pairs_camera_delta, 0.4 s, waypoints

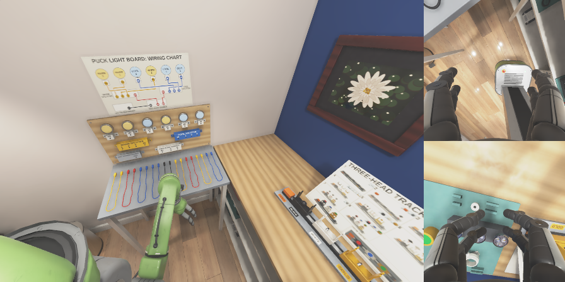R 589 596 322, -1 78 62, -55 -52 65, 31, tips 18 -24 147, 18 24 146, -18 24 147, -18 -23 146. L -160 365 690, 0 79 62, 98 14 -17, 126, tips 18 74 147, 18 -74 147, -18 -74 147, -18 74 147. Base. Camera 791, 0 -79 -62

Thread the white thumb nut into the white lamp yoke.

R: position x=+15 y=+69 z=-18 rotation rx=-0.5 ry=+2.8 rz=+1.6 grip=-1 thumb thumb_x=+0 thumb_y=+0 thumb_z=+0 index index_x=+0 index_y=+0 index_z=+0 middle middle_x=+0 middle_y=+0 middle_z=+0 ring ring_x=+0 ring_y=+0 ring_z=+1 | L: position x=+0 y=+0 z=+0 rotation rx=+0.0 ry=+0.0 rz=+0.1 | base forward=+0 left=+0 turn_left=+0.0
